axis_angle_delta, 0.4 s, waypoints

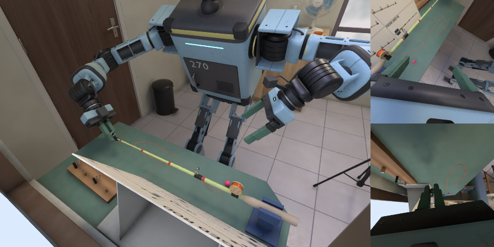R 574 -162 82, 13 70 -70, -98 -1 -20, 10. L 402 279 189, 26 -62 -74, -93 -37 -1, 110. Base. Camera 875 387 562, -64 -46 -61, -54 84 -5

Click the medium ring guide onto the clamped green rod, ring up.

right position: -0.1 5.1 0.1; rotation: 0.54 -0.23 0.81 1.2; gripper: 0.0
left position: 0.0 0.1 0.0; rotation: -0.30 0.28 0.91 0.2
base: 0.0 -0.1 -0.2
